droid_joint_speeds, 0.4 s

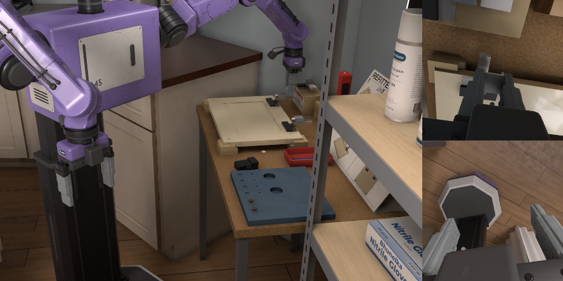R joints 166 28 5 140 118 44 -149, 340 -250 981, 0 0 -100, -1 -100 0, 94. L joints 146 62 -65 63 31 -61 -21, 161 793 893, 0 -1 -100, 77 -64 1, 23. Torso joints 785. Base. Camera 1145 -757 1548, -60 67 -44, 74 67 1

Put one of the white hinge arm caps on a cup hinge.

[0.01, 0.00, 0.00, 0.01, 0.00, 0.00, 0.00, 0.00, -0.07, 0.09, 0.09, -0.08, -0.05, 0.02, 0.01, 1.00, 0.000, 0.000, 0.000, 0.000]
